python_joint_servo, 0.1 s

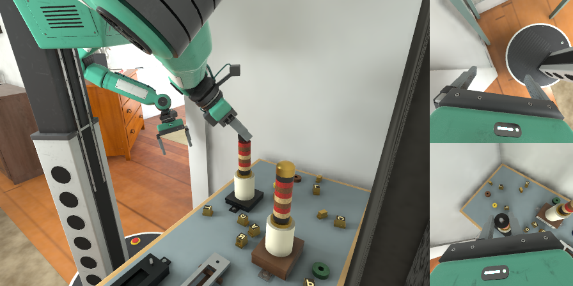R joints 68 37 -118 127 5 -74 -80, 457 -105 999, 64 16 -75, 25 -97 1, 33. L joints -49 4 8 113 34 -51 97, 165 264 777, 29 -28 -92, -88 -46 -14, 110. Torso joints 862. Base. Camera 451 -747 1254, -11 91 -40, 99 10 -3
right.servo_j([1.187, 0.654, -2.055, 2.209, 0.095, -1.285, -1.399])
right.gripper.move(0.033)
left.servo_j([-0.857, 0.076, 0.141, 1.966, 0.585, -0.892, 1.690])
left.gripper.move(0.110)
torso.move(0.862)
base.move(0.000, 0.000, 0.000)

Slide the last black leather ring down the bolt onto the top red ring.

right.servo_j([1.208, 0.643, -2.045, 2.181, 0.200, -1.246, -1.429])
right.gripper.move(0.000)
